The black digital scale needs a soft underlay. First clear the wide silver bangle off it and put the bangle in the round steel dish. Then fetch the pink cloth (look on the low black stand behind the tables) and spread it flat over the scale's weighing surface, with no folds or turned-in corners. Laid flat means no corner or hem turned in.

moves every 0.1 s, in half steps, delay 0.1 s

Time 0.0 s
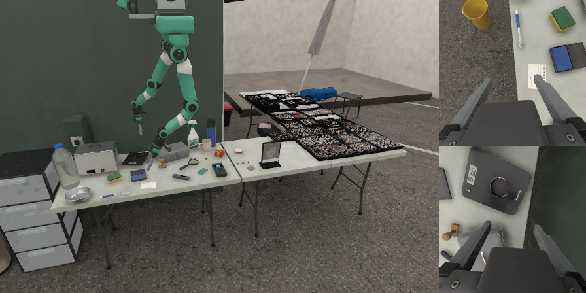C527 R341717731500600500474500597080e382612720 L387716598454588488474500597080e460621618

hold
R491500492498500503500 L486496496499500502500
R479502480492498509500 L465492488500498504500
R459502460486498519500 L432482476497498508500
R439502443481496530500 L402472464498496511500
R423496435478498538500 L381460456496496514500
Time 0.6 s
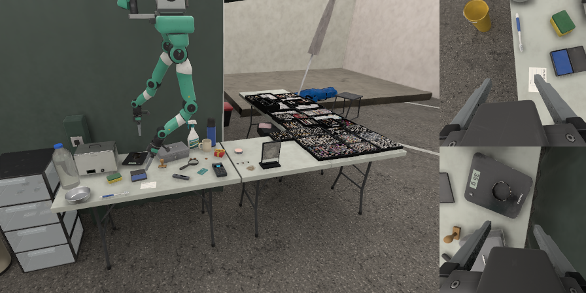C527 R338717728496600497474502596080e382612720 L382715597452587487474500596080e457622617

R414490434477500544500 L371454450496496514500
R407482444480506547500 L370448447495496516500
R404476454484510549500 L373442446495496516500
R404468468489514547500 L376436446495494516500
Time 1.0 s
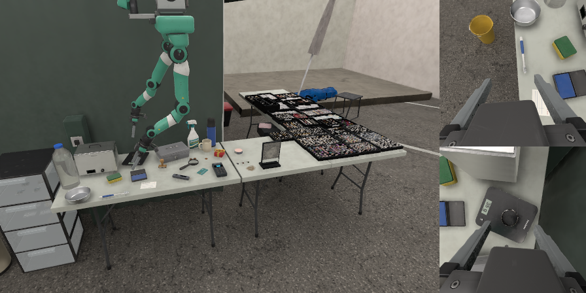C527 R326716718475596485472508596080e381612719 L363708590446583484472500596080e445623614

R407462482494518548500 L379432445495494516500
R411458499497522546500 L381428444495494516500
R418456510501524543500 L384424444495496516500
R425456526506530539500 L387420443496496514500
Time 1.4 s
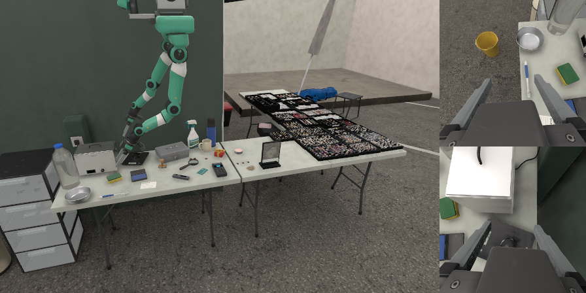C527 R311711714450585484479506598080e381612717 L343698581440577480469500595080e432621610

R432454540508534536500 L390414442496496514500
R444456552511538531500 L395410441496496514500
R453456560512540529500 L397406442493496515500
R463460562516538524500e493496489 L407408444493496515500
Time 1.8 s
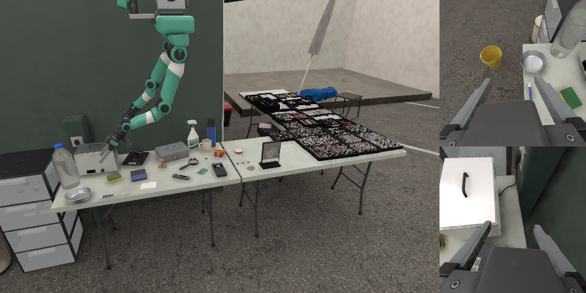C527 R299704719432573498496499600080e381611716 L326685572434572477467500594080e420618605

R477466559515536517500e499500487 L419414449494496513500
R490472557514536511500e503502488 L427420454495496511500
R502476560513540506500e509506486 L429416455495496511500
R508476562512542503500 L425404450494496513500
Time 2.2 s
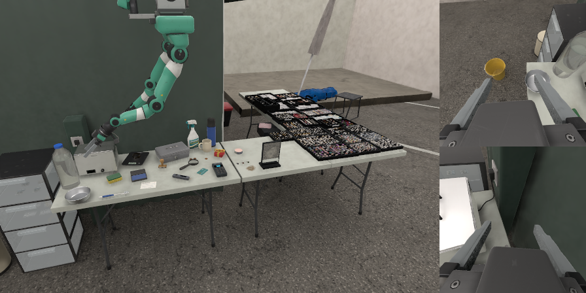C527 R294698729426564518516492598080e380611714 L312671563430566474465500594080e410612600

R517476563513546499500 L424394445496496514500
R526478556510548495500 L425386443496496514500
R533478545506550490500 L427382443496496514500
R542478531501550487500 L431378445493496515500
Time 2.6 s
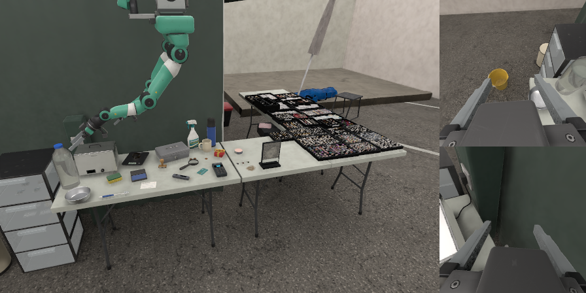C527 R296694738432562539539486591080e381612712 L300655555426560471463500593080e401606596

R546476510495548482500 L434376447493494515500
R551472490488544481500 L439374447493494515500
R552462462481540478500 L446372447494494513500
R551446438473534479500 L450368448494496513500
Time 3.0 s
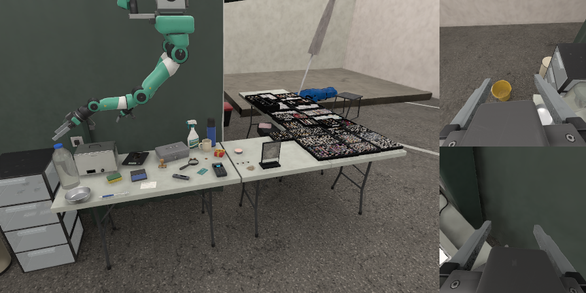C527 R302691742447566553558482579080e384613709 L290638548423554467461500592080e393597591

R551428419468526480500 L454366450494496513500
R550412409466520486500 L457364452493496515500
R552400410469514490500 L463364453493496515500
R556392419471510494500 L468362454493496515500
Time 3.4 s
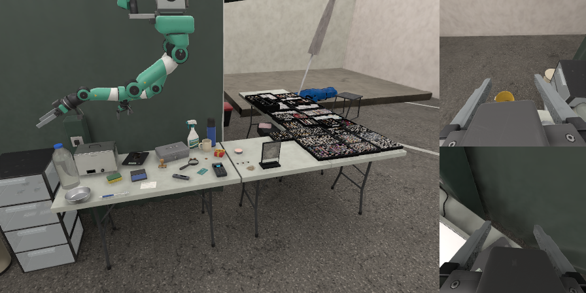C527 R311680731466580550571487569080e390616707 L281615538420547463458500591080e387586587

R563388433476510497500 L472360454494496513500
R569386447478510501500 L476360456494496513500
R568400460483510501500 L482374465493496512500
R559420473487508501500 L486398473494496510500
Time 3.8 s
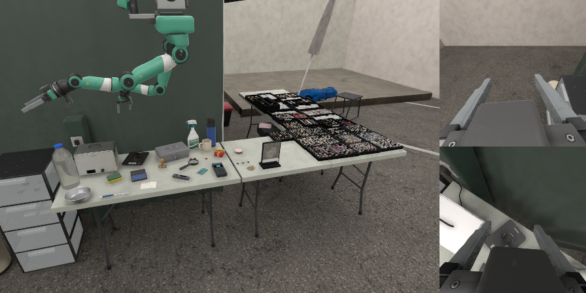C527 R320662719470587539574495567080e396619706 L276593531417539460456500590080e382574583

R542448486492508502500 L495434482
L496464491
hold
hold
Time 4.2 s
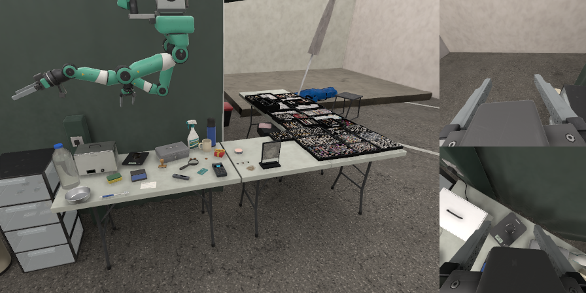C527 R328652715471589534576500565080e400620706 L275580528416535458455500589080e380568581

hold
hold
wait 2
R500502500 L501504498
R500508500e500508500 L501508498e500508500
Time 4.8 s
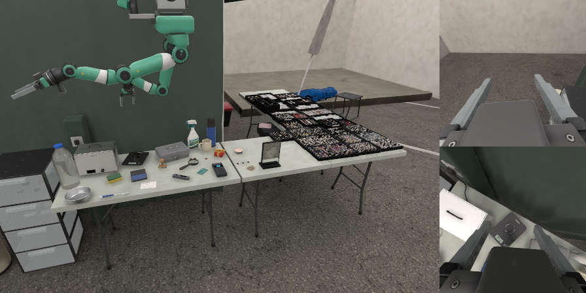C527 R328652715471589535577500564080e399620706 L275579527416534457455500589080e380567581

R500516500e500516500 L500516500e500518500
R500526500e500528500 L500526500e500526500
R500534500e500536500 L500534500e500536500
R500542500e500544500 L500542500e500544500
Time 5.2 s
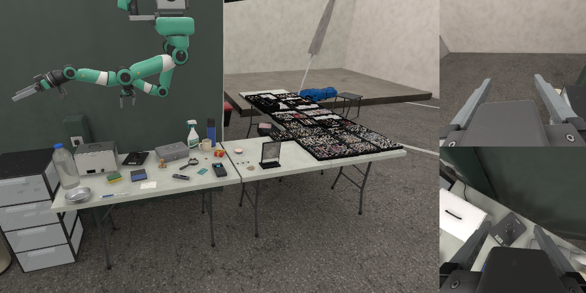C527 R328654715471589535577500564080e399622706 L275581527416534457455500589080e380569581

R500552500e500550500 L500552500e500552500
R500560500e502556501 L500560500e500556500
R500568500e504558500 L500568500e502560501
R500566500e504558500 L500566500e500560500
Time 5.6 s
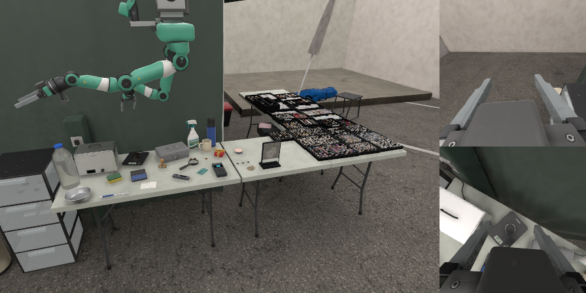C527 R328661715471589535577500564080e400629706 L275589527416534457455500589080e380577581

R500564500e503558502 L500564500e500560500
R500558500e500558500 L500558500e500558500
R500556500e500558500 L500556500e500558500
R500556500e500558500 L500556500e500558500
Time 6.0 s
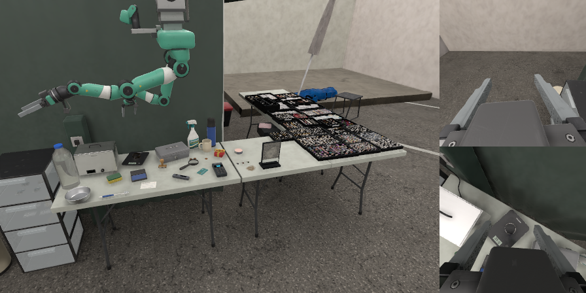C527 R328673715471589535577500564080e400638706 L275600527416534457455500589080e381586581

R500556500e500558500 L500556500e500558500
R500558500e500558500 L500558500e500558500
R500560500e500558500 L500560500e500558500
R500558500e500558500 L500558500e500558500
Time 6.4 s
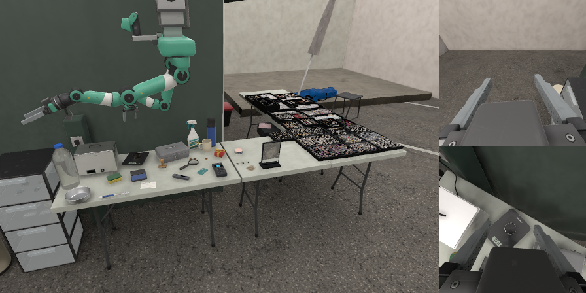C527 R328682715471589535577500564080e400648706 L275609527416534457455500589080e381596581

R500558500e500558500 L500560500e500558500
R500556500e500558500 L500558500e500558500
R500556500e500558500 L500556500e500556500
R500558500e500558500 L500558500e500558500
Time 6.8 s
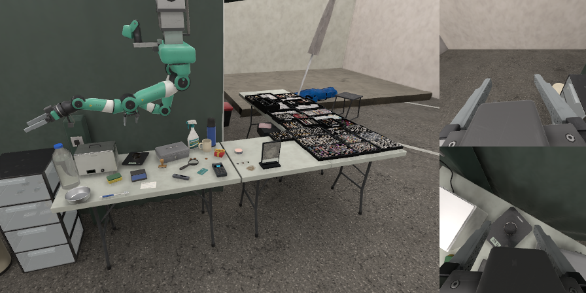C527 R328691715471589535577500564080e400657706 L275619527416534457455500589080e381605581

R500558500e500558500 L500556500e500558500
R500560500e500558500 L500560500e500558500
R500558500e500558500 L500558500e500558500
R500556500e500558500 L500556500e500558500
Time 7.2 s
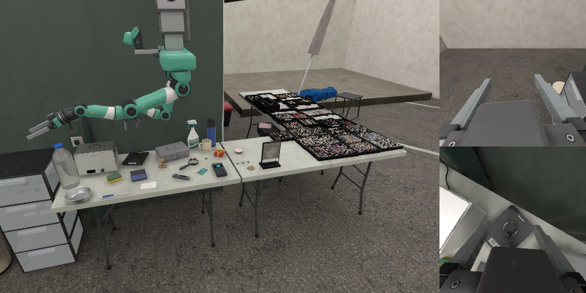C527 R328701715471589535577500564080e400666706 L275628527416534457455500589080e381614581

R500558500e500558500 L500558500e500558500
R500556500e500558500 L500556500e500558500
R500558500e500558500 L500558500e500558500
R500556500e500558500 L500556500e500558500
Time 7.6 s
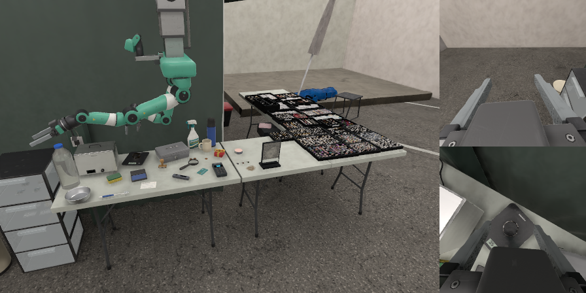C527 R328709715471589535577500564080e400675706 L275636527416534457455500589080e381623581

R500556500e500558500 L500558500e500558500
R500558500e500558500 L500558500e500558500
R500558500e500558500 L500558500e500558500
R500558500e500558500 L500558500e500558500
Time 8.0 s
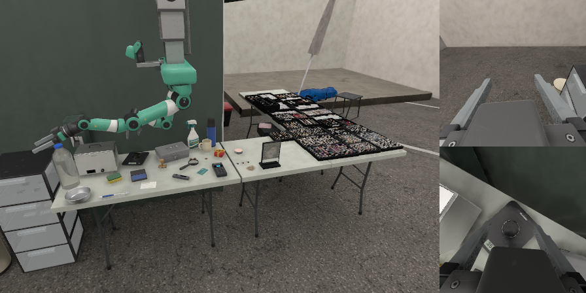C527 R328719715471589535577500564080e400684706 L275646527416534457455500589080e381632581

R500558500e500558500 L500558500e500558500
R500556500e500558500 L500556500e500556500
R500556500e500556500 L500556500e500556500
R500556500e500556500 L500554500e500556500
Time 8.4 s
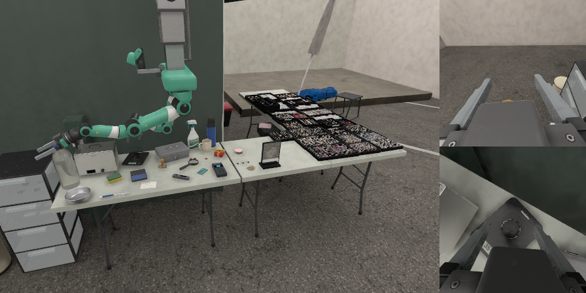C527 R328727715471589535577500564080e400694706 L275654527416534457455500589080e381642581

R500556500e500556500 L500556500e500556500
R500558500e500556500 L500558500e500556500
R500556500e500556500 L500556500e500556500
R500554500e500556500 L500554500e500556500
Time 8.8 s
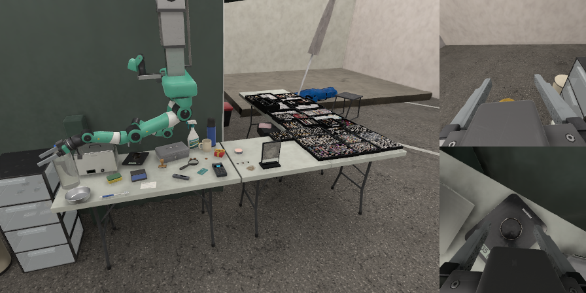C527 R328737715471589535577500564080e400703706 L275664527416534457455500589080e381651581

R500550500e498556499 L500550500e500554500
R500542500e494554499 L500542500e498550499
R500534500e496544500 L500534500e498540499
R500524500e496530500 L500522500e500528500
